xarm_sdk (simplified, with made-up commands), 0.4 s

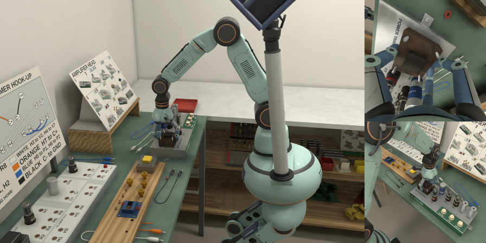R 417 66 935, 1 0 -100, 100 10 1, 50, tips 0 -62 146, 9 17 140, -6 17 140. Base. Camera -87 1375 1668, 27 -86 -42, -96 -29 -1
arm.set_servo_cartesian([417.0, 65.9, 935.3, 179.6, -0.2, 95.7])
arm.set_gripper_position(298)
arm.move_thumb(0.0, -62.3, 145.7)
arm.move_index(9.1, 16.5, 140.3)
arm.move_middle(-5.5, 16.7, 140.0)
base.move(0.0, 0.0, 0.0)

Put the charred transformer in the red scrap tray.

arm.set_servo_cartesian([416.9, 66.3, 979.9, 179.8, -0.3, 95.7])
arm.set_gripper_position(206)
arm.move_thumb(0.0, -10.4, 132.6)
arm.move_index(6.3, -15.5, 128.5)
arm.move_middle(-1.4, -17.4, 126.2)
base.move(-0.1, -0.1, 0.0)
